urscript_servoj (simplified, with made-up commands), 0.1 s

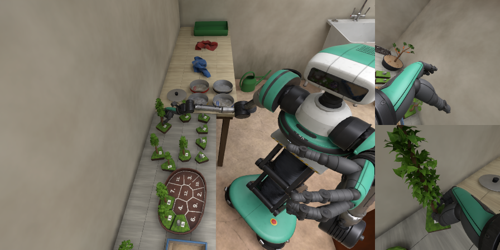R joints 1 29 32 97 4 -59 86, 464 -637 114, 69 -3 -72, -5 -100 -1, 3, tips 15 33 124, 16 57 125, 7 45 63, -10 41 57, -22 41 51. L joints 71 12 -6 116 23 -86 94, 524 130 681, 61 -79 -2, -79 -60 -13, 96, tips 15 12 123, 21 -106 124, 4 -106 125, -13 -107 122, -28 -104 102. Torso joints 296. Base. Camera 763 171 1001, -34 -58 -74, -83 56 -5
right: servoj([0.0114, 0.5077, 0.5665, 1.6914, 0.0741, -1.0222, 1.4977])
right: rq_move(248)
right: set_thumb([0.015, 0.033, 0.124])
right: set_index([0.016, 0.057, 0.125])
right: set_middle([0.007, 0.045, 0.063])
right: set_ring([-0.010, 0.041, 0.057])
right: set_little([-0.022, 0.041, 0.051])
left: servoj([1.2454, 0.2050, -0.1008, 2.0290, 0.4060, -1.4955, 1.6325])
left: rq_move(0)
left: set_thumb([0.015, 0.012, 0.123])
left: set_index([0.021, -0.106, 0.124])
left: set_middle([0.004, -0.106, 0.125])
left: set_ring([-0.013, -0.107, 0.122])
left: set_little([-0.028, -0.104, 0.102])
set_torso([0.296])
set_base([0.000, 0.000, 0.0000])

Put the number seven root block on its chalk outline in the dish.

right: servoj([-0.0529, 0.5227, 0.5644, 1.8485, 0.1771, -1.0912, 1.4450])
right: rq_move(255)
right: set_thumb([0.017, 0.044, 0.121])
right: set_index([0.018, 0.046, 0.121])
right: set_little([-0.021, 0.041, 0.052])
set_base([0.000, 0.000, 0.0002])
